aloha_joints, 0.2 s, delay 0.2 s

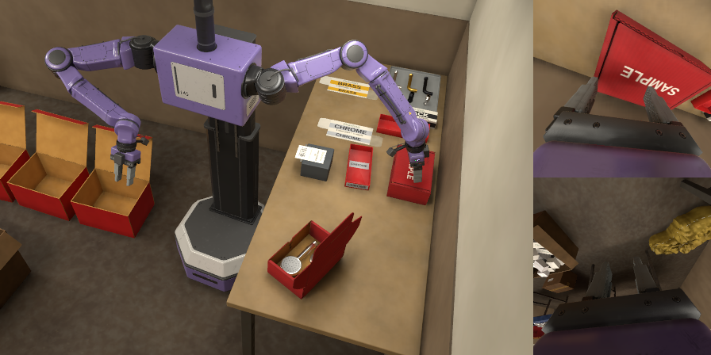R joints 91 61 62 137 -113 -82 114, 402 -185 120, 40 -1 -91, 3 100 0, 40. L joints 63 137 63 80 -57 -48 58, -72 784 122, -9 24 -97, -94 -34 1, 82. Torso joints 826. Base. Camera 1303 719 1440, -63 -24 -74, -38 92 2
[1.104, 2.385, 1.099, 1.397, -1.001, -0.833, 1.018, 0.87, 1.581, 1.064, 1.074, 2.392, -1.970, -1.428, 1.981, 0.43, 0.826, 0.000, 0.000, 0.000]

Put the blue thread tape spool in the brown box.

[1.098, 2.389, 1.099, 1.401, -0.999, -0.831, 1.024, 0.87, 1.580, 1.066, 1.073, 2.397, -1.973, -1.430, 1.985, 0.43, 0.826, -0.062, -0.006, 0.211]
